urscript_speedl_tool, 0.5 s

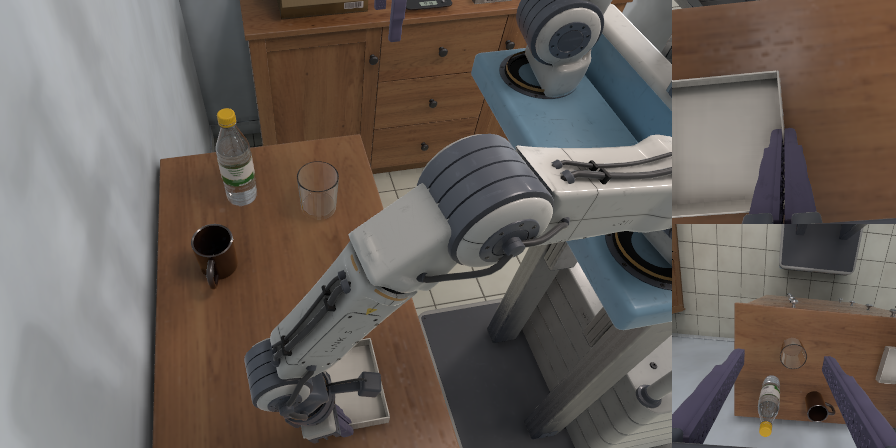R 82 430 738, 0 100 0, 19 0 -98, 80. L 18 784 235, 32 95 5, 18 -1 -98, 1. Camera 813, 1 79 62, 100 -1 0

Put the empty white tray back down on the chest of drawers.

speedl(in_tool([0.000, 0.000, 0.000, 0.00, 0.00, 0.00]), a=5) # right
rq_move(0) # right
speedl(in_tool([-0.002, 0.000, 0.006, 0.00, 0.00, 0.00]), a=5) # left
rq_move(255) # left
